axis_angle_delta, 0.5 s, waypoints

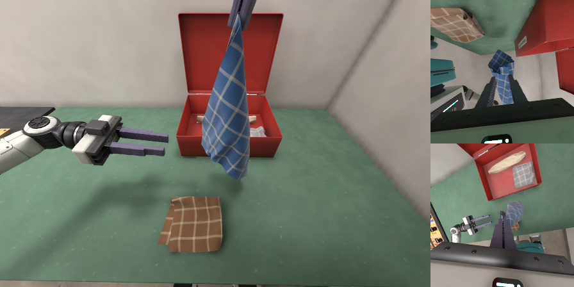R 440 -36 1248, 10 23 -97, -44 -86 -26, 2. L 420 138 999, 1 -99 -17, 100 1 0, 36. Base. Head 0 46. Camera 151 0 1279, 70 0 -72, 0 -100 0

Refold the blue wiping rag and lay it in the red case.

right position: -0.5 -0.3 0.0; rotation: -0.16 -0.12 0.98 14.2; gripper: 0.0
left position: -1.3 -0.8 0.6; rotation: -0.77 -0.22 -0.60 0.9
base: 0.0 0.0 0.0
head: 0.1 0.1
